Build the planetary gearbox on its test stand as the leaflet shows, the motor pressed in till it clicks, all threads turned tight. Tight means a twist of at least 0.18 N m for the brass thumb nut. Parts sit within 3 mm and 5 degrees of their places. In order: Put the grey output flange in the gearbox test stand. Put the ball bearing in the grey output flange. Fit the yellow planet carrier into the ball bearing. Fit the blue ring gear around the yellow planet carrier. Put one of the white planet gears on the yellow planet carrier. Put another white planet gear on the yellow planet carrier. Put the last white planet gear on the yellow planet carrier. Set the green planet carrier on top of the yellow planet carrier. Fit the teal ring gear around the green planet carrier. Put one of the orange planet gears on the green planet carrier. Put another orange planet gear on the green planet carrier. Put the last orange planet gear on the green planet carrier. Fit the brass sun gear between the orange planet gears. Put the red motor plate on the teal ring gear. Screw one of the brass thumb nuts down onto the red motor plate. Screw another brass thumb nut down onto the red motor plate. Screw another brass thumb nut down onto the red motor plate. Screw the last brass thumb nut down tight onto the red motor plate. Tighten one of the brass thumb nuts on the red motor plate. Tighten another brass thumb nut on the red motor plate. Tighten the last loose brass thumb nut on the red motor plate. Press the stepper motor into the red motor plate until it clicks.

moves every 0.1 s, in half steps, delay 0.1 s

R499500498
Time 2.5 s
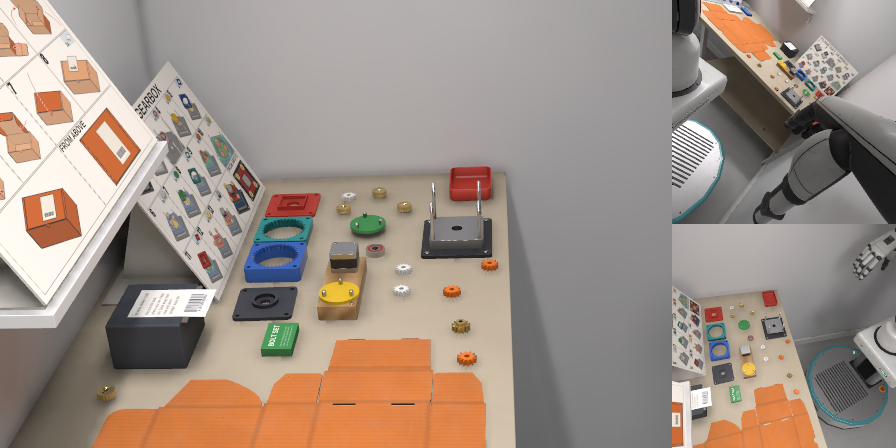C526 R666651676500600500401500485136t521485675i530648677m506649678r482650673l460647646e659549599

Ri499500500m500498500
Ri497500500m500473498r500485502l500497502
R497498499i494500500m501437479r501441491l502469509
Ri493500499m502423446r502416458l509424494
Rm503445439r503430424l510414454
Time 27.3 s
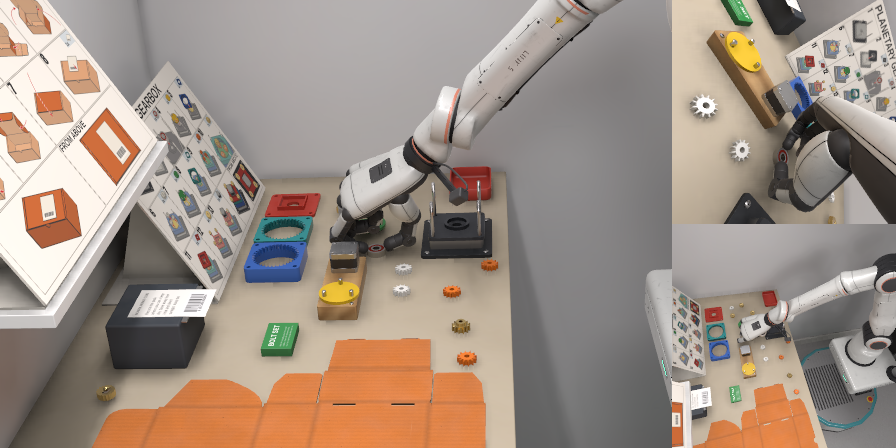C526 R499714663496593535400499492011t524542655i525588657m509561598r486557588l470557579e604585613

R500490500m500500496r500501496l500501497
R500480500
R500470500m500501496r499501496l500501497
R502466499
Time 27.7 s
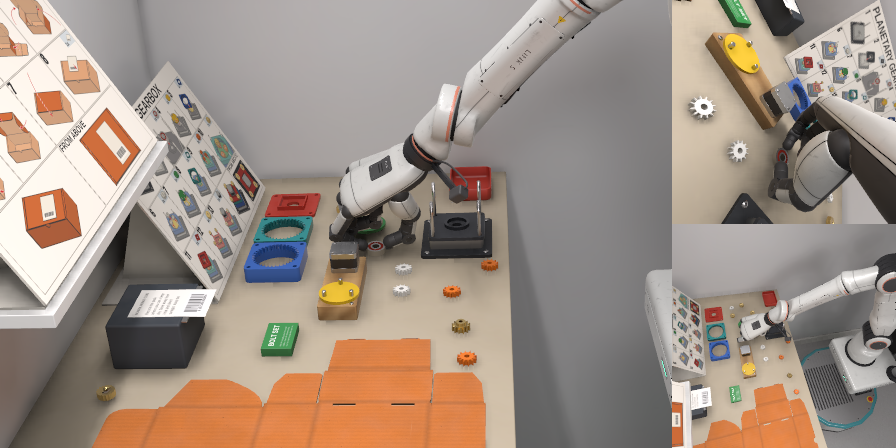C526 R499713663495593535400498491011t525542655i525588657m509561593r486558583l469558575e605584612

R502464499
R506458501t500506498m500502498r500502498l500501499
R514444505
R530434507
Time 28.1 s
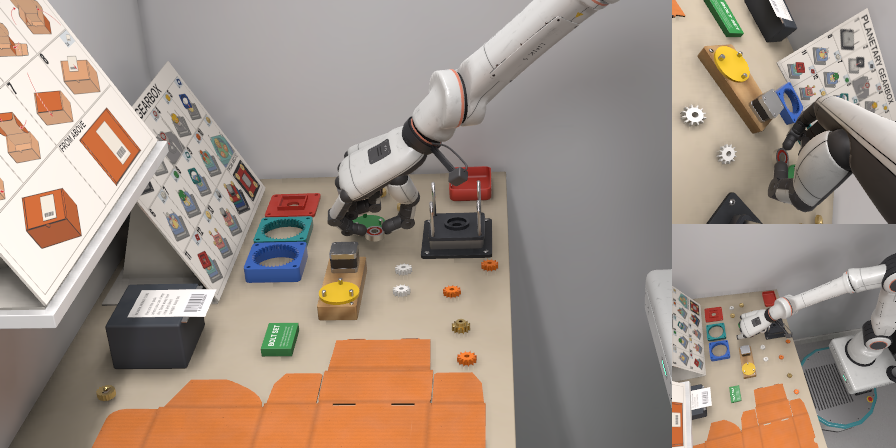C526 R499705663496593535400498491012t525542655i525588657m509563590r486559580l469559573e609583610

R550434510500498500500
R571446514499494498500
R590460520499494498500
R599480521499494498500
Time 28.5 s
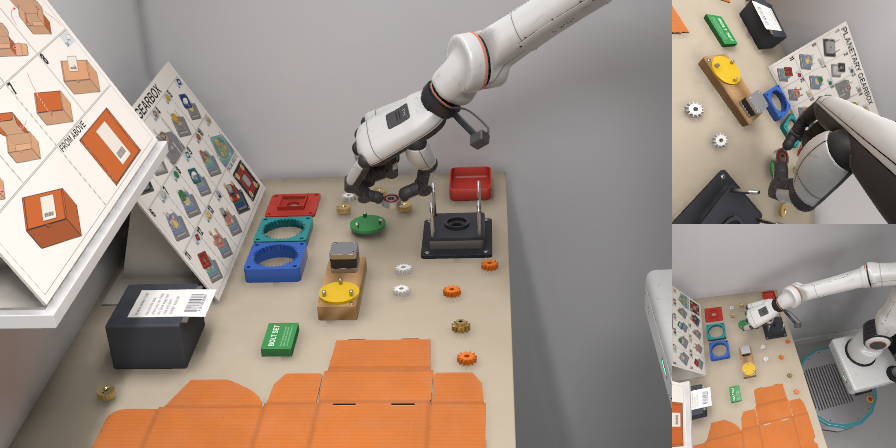C526 R509691665494593535401498489012t524542655i525588657m509564589r486560579l469560572e623580604

R595504519498494497500
R578526516
R557544512499498496500
R537554509500498497500
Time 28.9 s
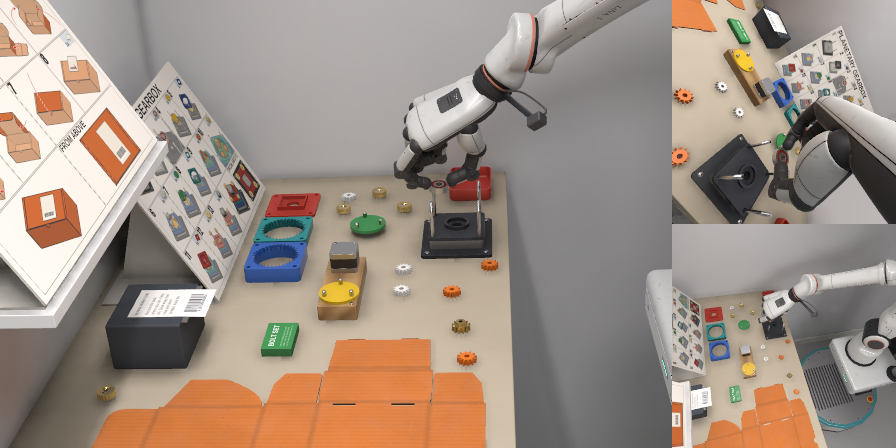C526 R528691669492594534401497485012t524542655i525588657m509564589r486560579l469560572e633579597

R519560506
R508550501500500497500
R504538499
R502520499
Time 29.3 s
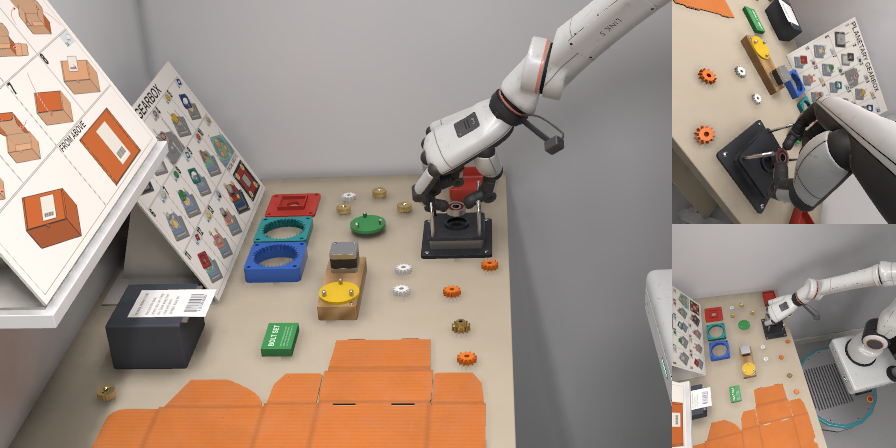C526 R533702670493594534401499484012t524542655i525588657m509564589r486560579l469560572e629579600

hold
R500500500
hold
hold
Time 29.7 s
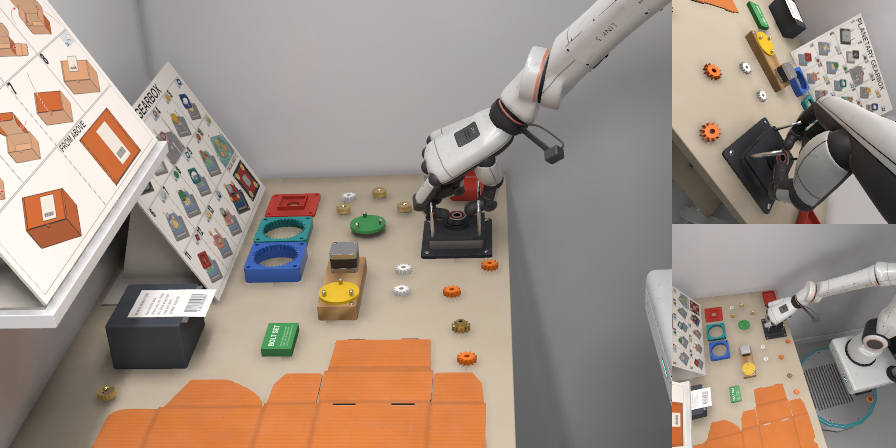C526 R533705670494594534401499484012t524542655i525588657m509564589r486560579l469560572e628579602

R498498501489500498500
R498498504479500496500
R501504504484500495500
R501506502
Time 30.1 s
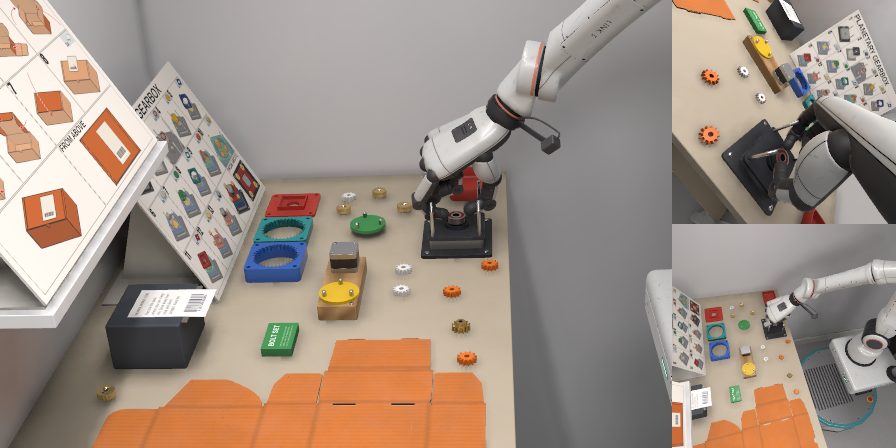C526 R533705670496596526401500484012t524542655i525588657m509564589r486560579l469560572e626580604

R500506500
R500506500
hold
hold
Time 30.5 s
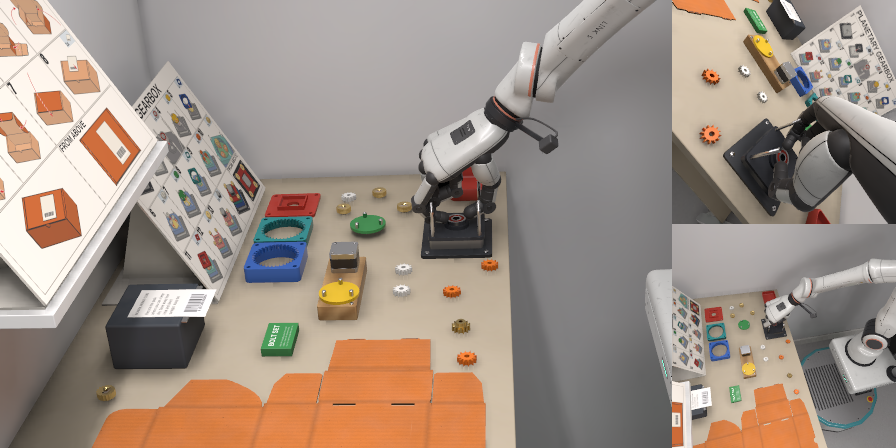C526 R533707670496597524401500484012t524542655i525588657m509564589r486560579l469560572e624580606

hold
Rt500503499i500497499
Rt500501500i500499500
Rt500499500i500501500
Rt500498500i500502500
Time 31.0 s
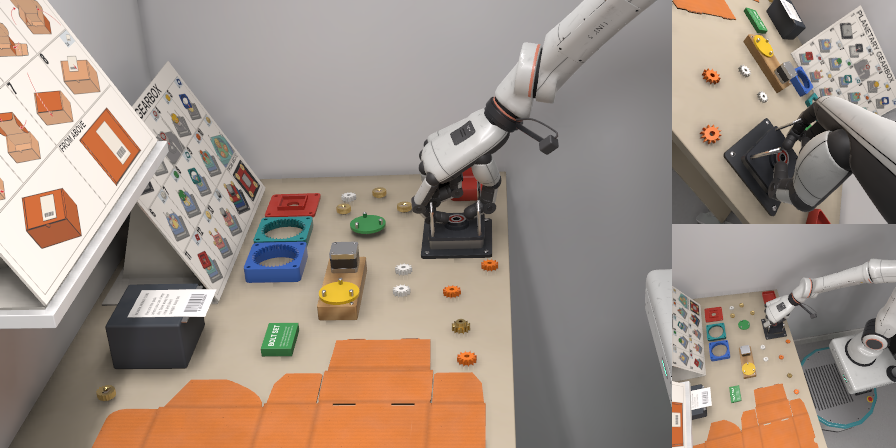C526 R533707670496597525401500484012t524542655i525588657m509564589r486560579l469560572e624580606

Rt500497500i500503500
Rt499495500i499507500m500498507r500497504l500500503
Rt500497500m500499508r500497509l501497507
Rm500500508r500497509l502495506
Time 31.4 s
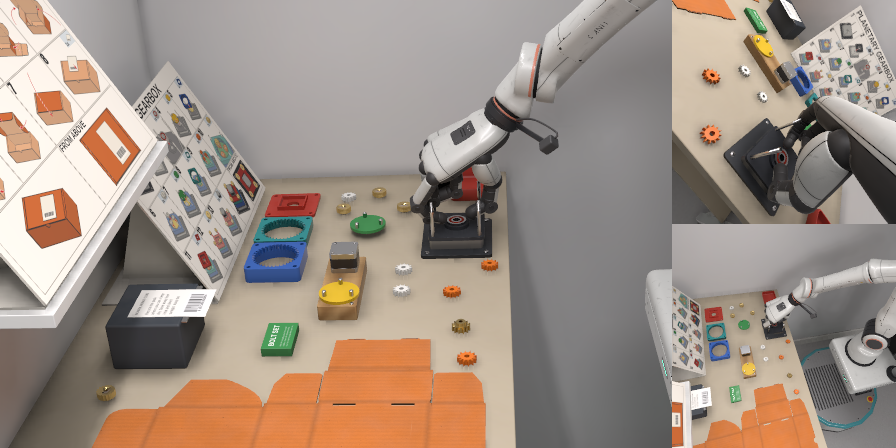C526 R533707670496597525401500484018t524538655i524593657m509563593r486558582l468560574e624580606

Rm500500508r500499504l501497506
Rm500499507r500500503l500500504
Rm500499506r500500503l500501504
Rl501500503
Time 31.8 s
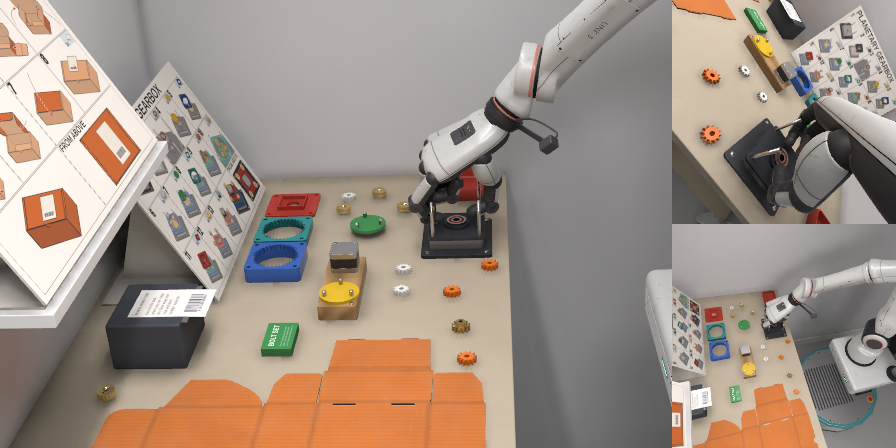C526 R533707670496597525401500484020t524537655i524596657m509562603r486557589l469556582e624580606

Rr500500503
hold
Rr500501502
R502494499
R502484499
R500470500
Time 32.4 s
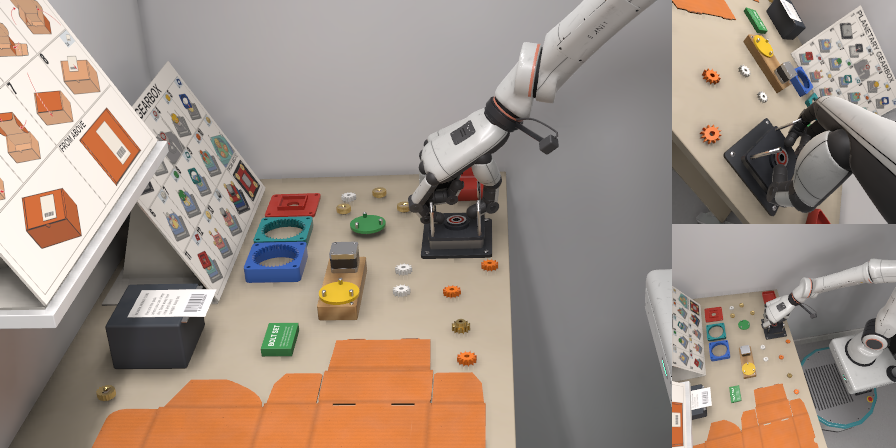C526 R533707670496597525401500484020t524538655i524596657m509562605r486557594l470556584e625580606

R500456500
R500446500
R500438500
R500438500
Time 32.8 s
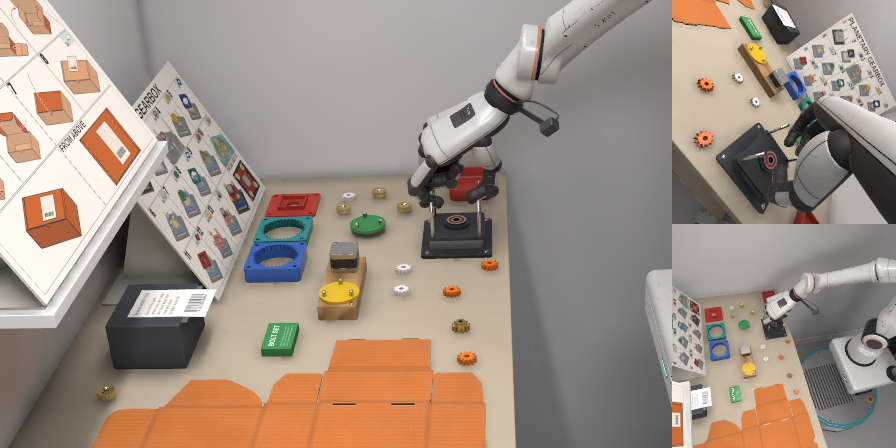C526 R533698670496597525401500484020t524538655i524596657m509562605r486557594l470556584e629579601

R500440500
R500452500
R501466502
R500480500
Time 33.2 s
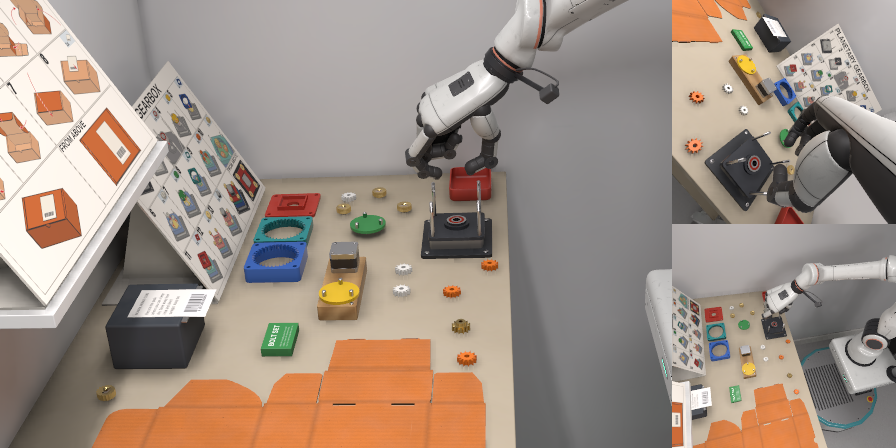C526 R533685670496597525401500484020t524538655i524596657m509562605r486557594l470556584e633579596

hold
R500498500
hold
hold
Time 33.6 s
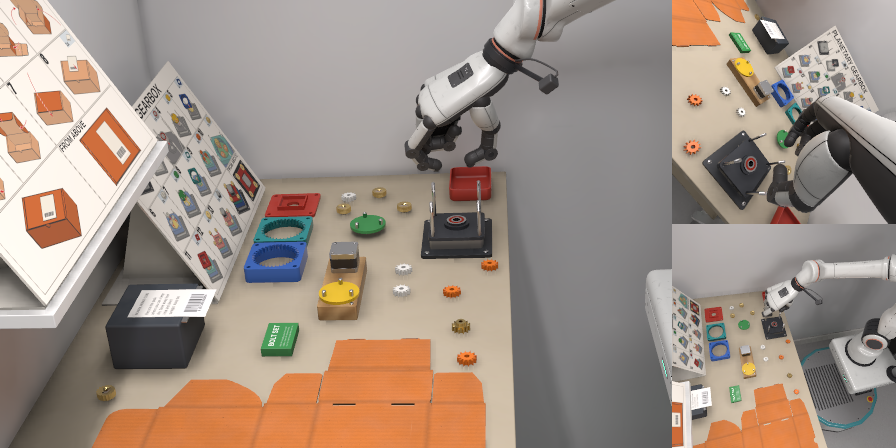C526 R533683670496597525401500484020t524538655i524596657m509562605r486557594l470556584e634579596

Rt500499501i500502502m500500501
Rt500491511i499512513m499501517
Rt500474521i501532521m498513545
Rt499457519i506544516m498553565
Rt500459508i510536505m498582552
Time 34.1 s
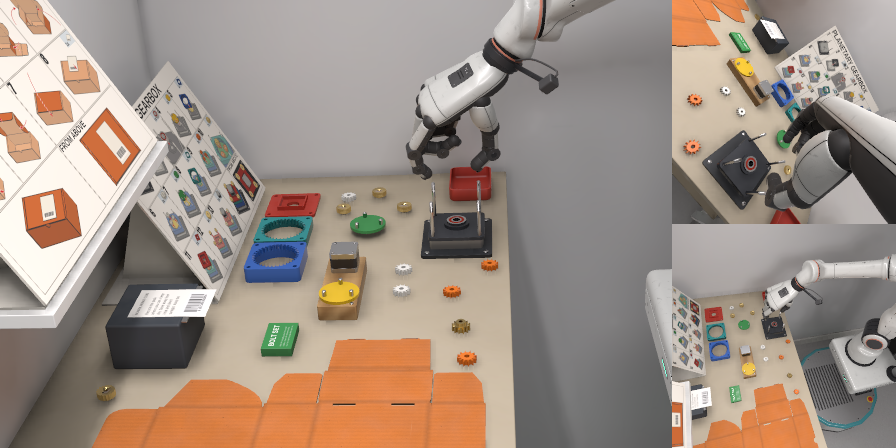C526 R533683670496597525401500484053t524520672i523620676m507567639r486557594l470556584e634579596

Rt498475500i504518499m502571525
Ri505507499m502534503
Rt498496499m502512500
Rm501504500
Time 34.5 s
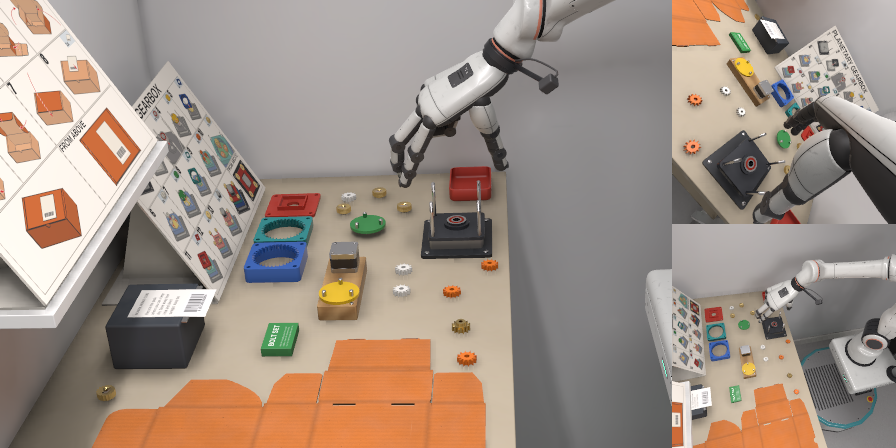C526 R533683670496597525401500484136t522486676i532649677m509645678r486557594l470556584e634579596

hold
R499498498t500507501i500496501m500495500
R494498492t500513501i500491501m500489500
R485498484t500515501i500488501m500488500
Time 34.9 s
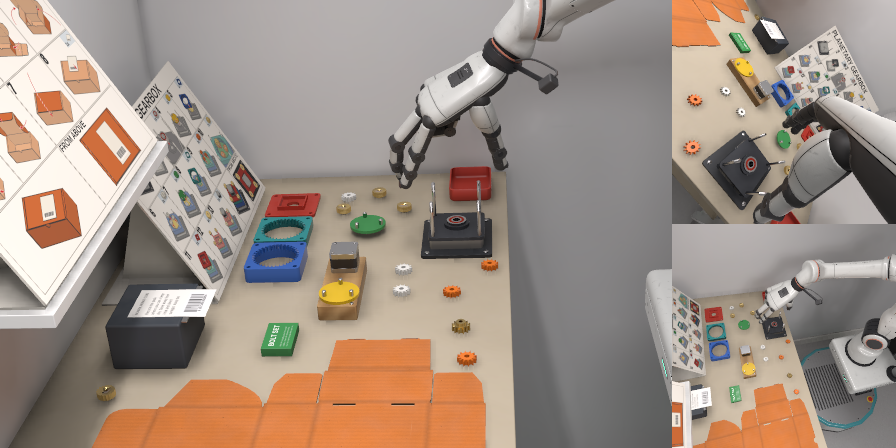C526 R533683670496597525401500484135t522489676i534646678m509646678r486557594l470556584e634579596

R471500469497502500500t500512500i500488500m500489500
R457500457496504501500t500512500i500489500m500488500
R442498443494504499500t500513500i500489500m500488500
R434500432493504500500t500514500i500489500m500488500
